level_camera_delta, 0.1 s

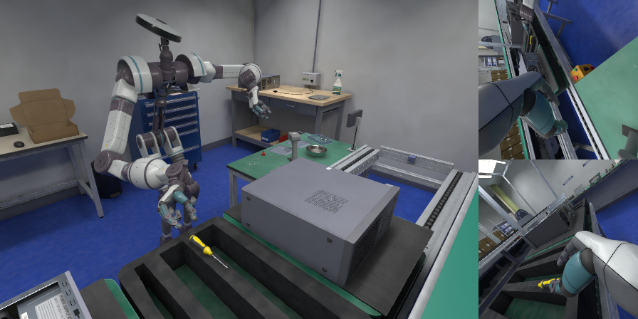R -191 572 753, 66 34 -67, -71 0 -70, 23, tips 21 28 153, 22 89 155, 8 54 93. L 162 407 1544, 75 66 -7, 34 -29 90, 24, tips 21 -27 153, 22 -89 155, 9 -54 93. Base. Camera 1496, 0 41 91, 100 1 0

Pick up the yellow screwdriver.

R502503497500500500501t500499499i500500500m500500500 L500500500500500500499t500500500i500500500m500500500 B500500500
